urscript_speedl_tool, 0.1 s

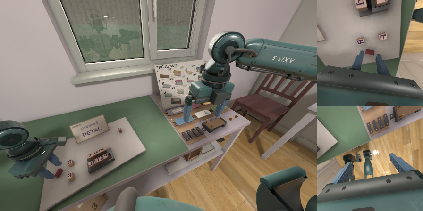R 151 244 275, 0 100 0, 97 0 23, 110. L -401 437 182, 0 100 0, 16 0 -99, 35. Base. Camera 495, 0 59 81, 100 0 0

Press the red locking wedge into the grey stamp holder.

speedl(in_tool([0.000, 0.000, 0.000, 0.00, 0.00, 0.00]), a=5) # right
rq_move(0) # right
speedl(in_tool([0.006, -0.003, 0.051, 0.00, -0.04, 0.00]), a=5) # left
rq_move(173) # left
set_base([0.000, 0.000, 0.00])
